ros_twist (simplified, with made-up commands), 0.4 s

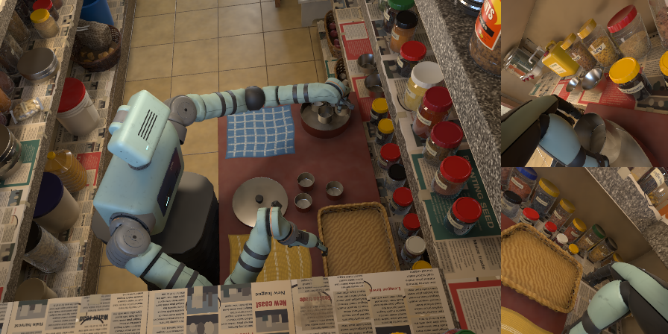R 550 -110 1042, 0 0 -100, 100 0 0, 81, tips 13 -10 103, 18 89 104, 3 90 105. L 591 556 900, 0 0 -100, -28 -96 0, 37, tips 12 -6 105, 12 -74 105, 5 -38 53. Base. Camera 616 -570 2270, -20 49 -85, 97 21 -11

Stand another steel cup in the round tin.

right_twist: {linear: {x: 0.000, y: 0.000, z: 0.000}, angular: {x: 0.00, y: 0.00, z: 0.00}}
right_gripper: {position: 0.081}
right_thumb: {thumb_x: 0.000, thumb_y: 0.000, thumb_z: 0.000}
right_index: {index_x: 0.000, index_y: 0.000, index_z: 0.000}
right_middle: {middle_x: 0.000, middle_y: 0.000, middle_z: 0.000}
left_twist: {linear: {x: -0.002, y: 0.001, z: -0.107}, angular: {x: 0.00, y: 0.00, z: 0.00}}
left_gripper: {position: 0.022}
left_thumb: {thumb_x: 0.000, thumb_y: 0.000, thumb_z: 0.000}
left_index: {index_x: 0.000, index_y: 0.000, index_z: 0.000}
left_middle: {middle_x: 0.000, middle_y: 0.000, middle_z: 0.000}
cmd_vel: {linear: {x: 0.000, y: 0.000}, angular: {z: 0.000}}
